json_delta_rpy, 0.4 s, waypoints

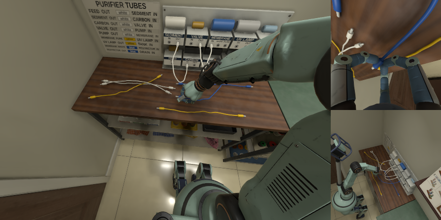R 409 161 53, 10 40 -91, -97 -16 -18, 8, tips 0 -25 131, 4 0 132, -6 -1 132. Base. Head 6 60. Camera 45 216 566, 49 5 -87, 10 -100 0

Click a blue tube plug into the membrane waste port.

{"arm": {"position": {"x": 29.7, "y": -36.4, "z": 65.0}, "rotation": {"roll": 9.7, "pitch": -15.1, "yaw": -24.9}, "grip": 0.11, "thumb": {"thumb_x": 0.0, "thumb_y": 7.9, "thumb_z": -4.1}, "index": {"index_x": -17.0, "index_y": -8.0, "index_z": -16.9}, "middle": {"middle_x": 19.0, "middle_y": -7.0, "middle_z": -16.0}}, "base": {"forward": 0.0, "left": 0.1, "turn_left": 0.0}, "head": {"pan": 0.0, "tilt": -0.1}}
